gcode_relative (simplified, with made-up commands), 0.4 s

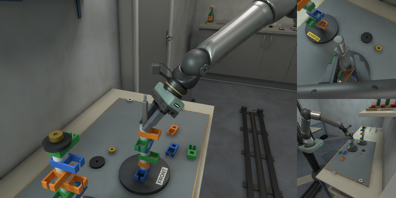R 664 242 212, 52 38 -76, 59 -80 0, 29. Base. Camera 496 734 566, 27 -84 -46, -95 -32 2

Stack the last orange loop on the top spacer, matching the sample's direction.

G91 G1 X0.0 Y0.2 Z-0.3 A0.0 B0.0 C0.0 S82.2
